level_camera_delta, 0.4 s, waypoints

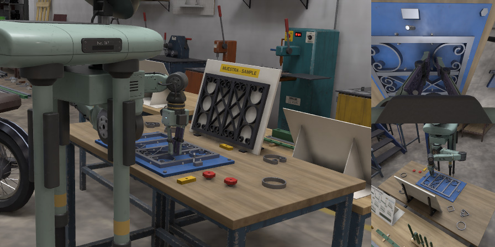R -23 464 1645, -1 100 -2, -80 -2 -60, 14. Base. Camera 1359, 1 22 98, 100 -4 0

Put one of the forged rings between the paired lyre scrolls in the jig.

R567470462500500500500
